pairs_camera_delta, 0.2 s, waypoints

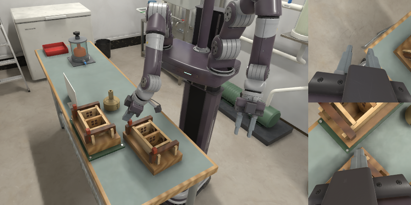R -122 67 1003, -49 63 60, 2 -68 73, 0. L 325 109 840, -18 97 15, -95 -21 24, 34. Base. Camera 782, 3 -81 -58

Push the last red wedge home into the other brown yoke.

R: position x=+1 y=+12 z=+14 rotation rx=+0.2 ry=+0.0 rz=-0.6 | L: position x=+0 y=+1 z=-1 | base forward=+0 left=+0 turn_left=+0.0
